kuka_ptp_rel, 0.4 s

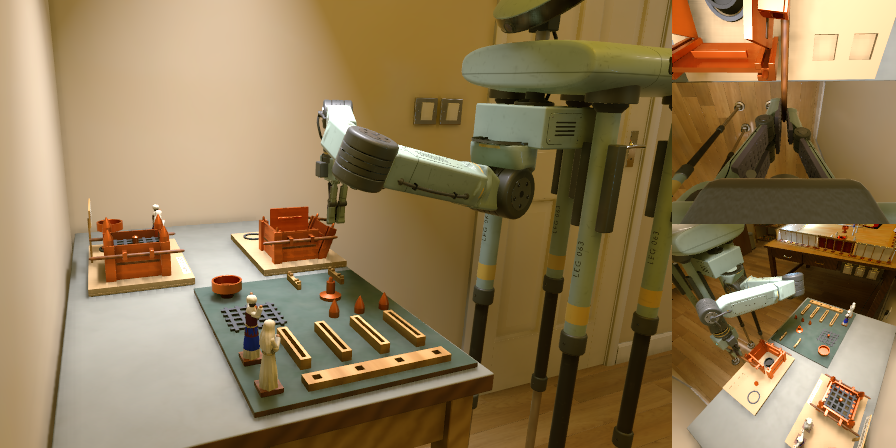R joints -13 101 74 123 71 97 69, 468 -295 80, 0 0 -100, -3 -100 0, 6. Torso joints 591. Base. Camera 1008 834 383, -42 -87 -25, -90 43 3

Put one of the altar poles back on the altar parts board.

PTP_REL {A1 0.58, A2 0.34, A3 0.61, A4 -0.44, A5 0.20, A6 -0.06, A7 -1.28}
GRIP(0.0)
